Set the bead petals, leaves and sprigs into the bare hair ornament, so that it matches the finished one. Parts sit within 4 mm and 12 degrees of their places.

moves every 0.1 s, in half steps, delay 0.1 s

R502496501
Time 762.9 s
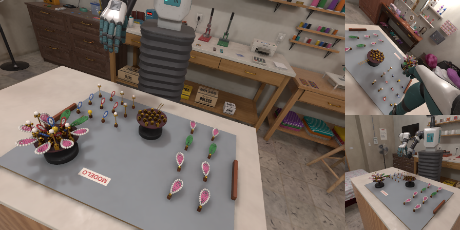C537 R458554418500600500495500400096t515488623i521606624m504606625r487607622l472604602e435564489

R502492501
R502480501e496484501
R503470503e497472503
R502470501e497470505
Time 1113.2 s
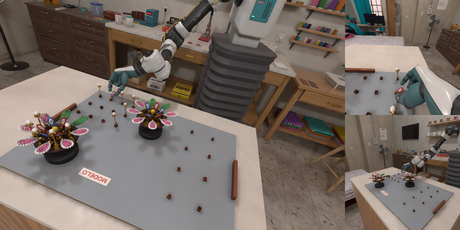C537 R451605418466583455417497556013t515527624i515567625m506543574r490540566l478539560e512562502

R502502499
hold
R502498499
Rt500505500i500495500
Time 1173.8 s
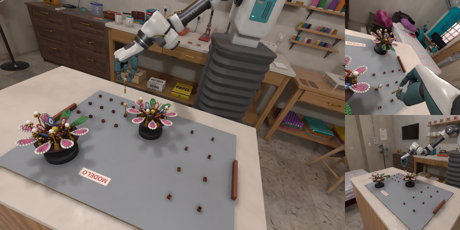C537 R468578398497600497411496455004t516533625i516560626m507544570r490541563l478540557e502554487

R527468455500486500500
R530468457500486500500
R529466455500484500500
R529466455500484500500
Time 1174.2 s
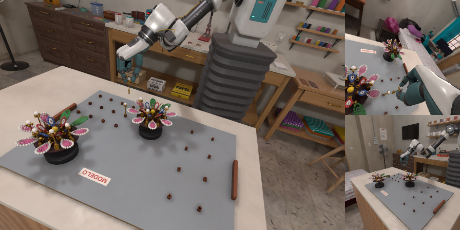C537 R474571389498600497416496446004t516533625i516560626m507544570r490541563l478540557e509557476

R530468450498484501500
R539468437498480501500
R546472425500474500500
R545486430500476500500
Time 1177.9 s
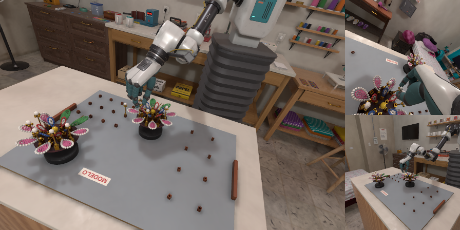C537 R486581367498600497432496426004t516533625i516560626m507544570r490541563l478540557e527561459

hold
hold
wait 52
R502498501
hold
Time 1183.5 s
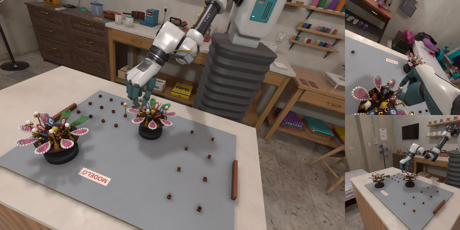C537 R486581367498600497432496426004t516533625i516560626m507544570r490541563l478540557e527561459

R502500501498500501500
R501502502
R501502502
hold
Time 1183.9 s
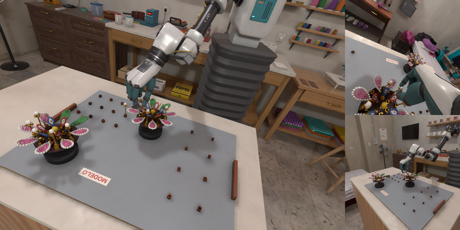C537 R486582367497600496432495426004t516533625i516560626m507544570r490541563l478540557e527561460

R502498501
hold
hold
hold
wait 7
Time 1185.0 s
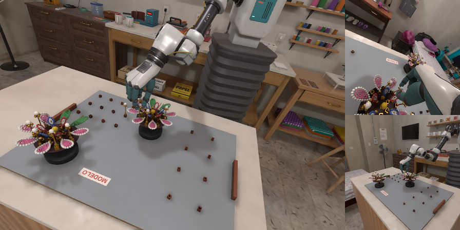C537 R486582367497600496432495426004t516533625i516560626m507544570r490541563l478540557e527561460

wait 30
Rt499503499
hold
hold
hold
hold
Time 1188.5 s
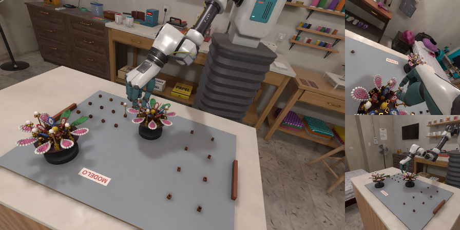C537 R486582367497600496432495426004t515533625i516560626m507544570r490541563l478540557e527561460

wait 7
Rt501504499
hold
hold
hold
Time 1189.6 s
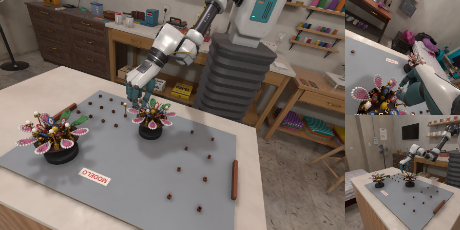C537 R486582367497600496432495426004t515533624i516560626m507544570r490541563l478540557e527561460

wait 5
Rt500502500i500498500
Rt500499500i500499500
Rt500498500i500502500
Rt500496500i500504500
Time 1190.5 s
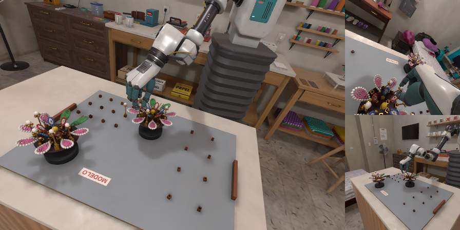C537 R486582367497600496432495426004t515533625i516560626m507544570r490541563l478540557e527561460

hold
Ri499504500m500500501r500500501l500500501
Ri499502500m500500502r500500502
Rl500500502
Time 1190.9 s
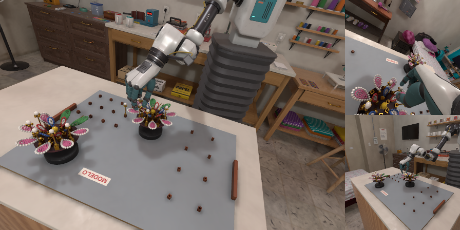C537 R486582367497600496432495426010t515529625i515564626m507544571r490541563l478540557e527561460

Rm500500502r500500502
hold
Rm500500502
R502492501l501499501
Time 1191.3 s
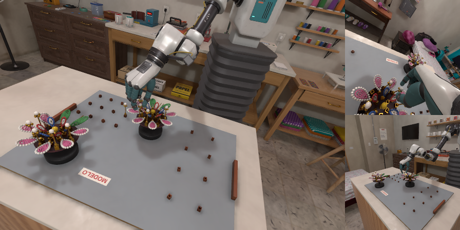C537 R486582367497600496432495426011t515529625i515565626m507544573r490541565l478540559e527561460

R501484504
R500472506
R492464515t500499500i500501500
R483458528
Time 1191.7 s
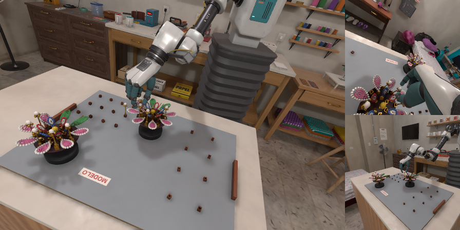C537 R486579368497600496432495426011t515529625i515565626m507544574r490541565l479539559e525560460

R474474542500498500500
R465500555
R461526561500498500500
R459546563
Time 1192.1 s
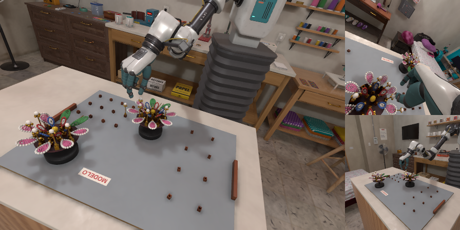C537 R479577377497600496433495426012t515528625i515566626m507544574r490541565l479539559e514559472

R462558558
R466562551
R475556538501498502500
R485546523
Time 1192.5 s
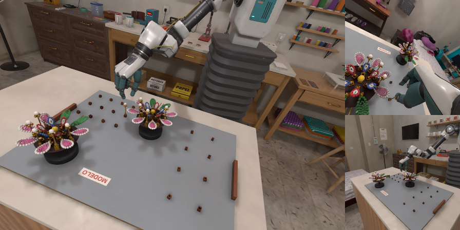C537 R472588387497600496433495426012t515528625i515566626m507544574r490541565l479539559e507558484

R496532509
R501516502
R502506499
hold
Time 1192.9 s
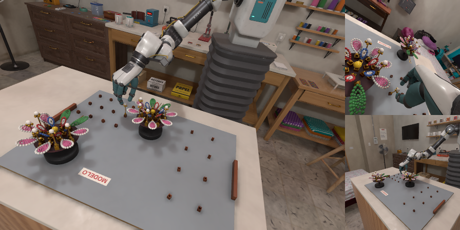C537 R470595390497600496434495425012t515528625i515566626m507544574r490541565l479539560e508558488

hold
hold
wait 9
R502500499
R502502499499500498500
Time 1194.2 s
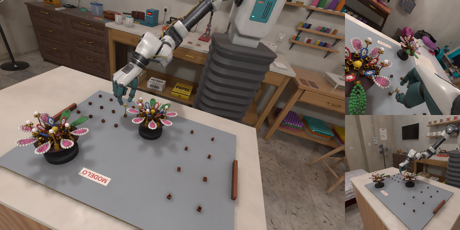C537 R470596390497600496434495425012t515528625i515566626m507544574r490541565l479539560e508558488

R502504499499498498500
R502506501
R502508501
R502508501
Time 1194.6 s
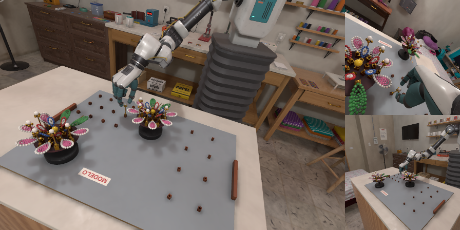C537 R470598390498600496435495424012t515528625i515566626m507544574r490541565l479539560e508559488

R502506499
R502504499
R502502499
hold
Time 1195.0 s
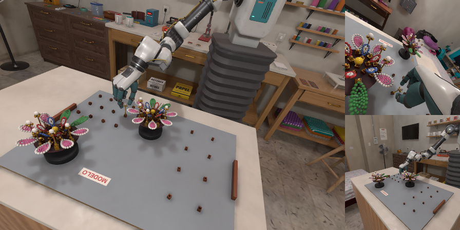C537 R470600390497600496435495424012t515528625i515566626m507544574r490541565l479539560e509560488

hold
R502498501t500506500i501493500
hold
Rt500506500i501492500
Rt500506499i501492499
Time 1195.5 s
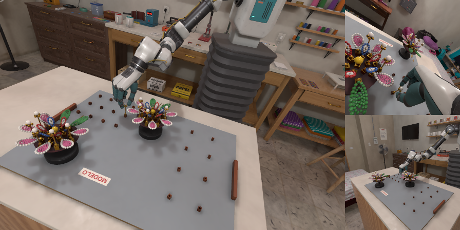C537 R470600390497600496435495424005t515532625i516560626m507544574r490541565l479539559e509560488

Rt500504498i500495498
Rm500500498r500500499l500500499
Rt501504499m500500497r500500498l500500498
hold
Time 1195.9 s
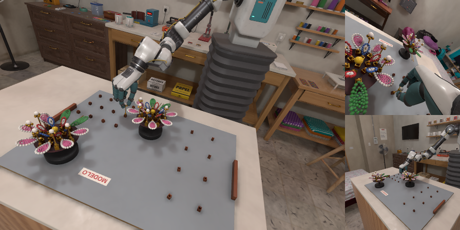C537 R470600390498600496435495424004t515532624i516559626m507544574r490541565l479539559e509560488

hold
R502496499502502499500
R501496498501504498500
hold
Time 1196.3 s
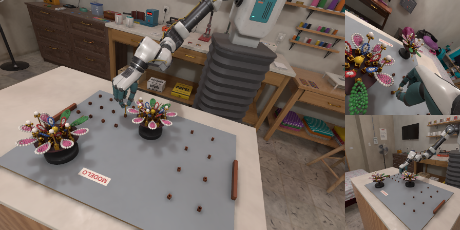C537 R470600390498600496434496425004t515533625i516559626m507544572r490541564l479539558e509560488

R502496499m500500499r500500499l500501499
R502492501
R502486501
R502478501
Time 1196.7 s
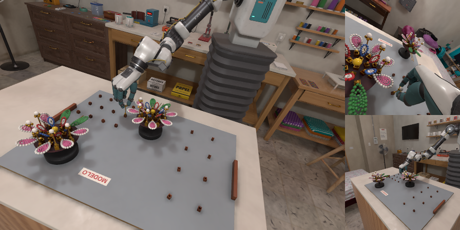C537 R470599389499600497433497426004t515533625i516559626m507544571r490541563l479540557e509560487

R502472499
R500464500
R502454499
R507446504502498499500
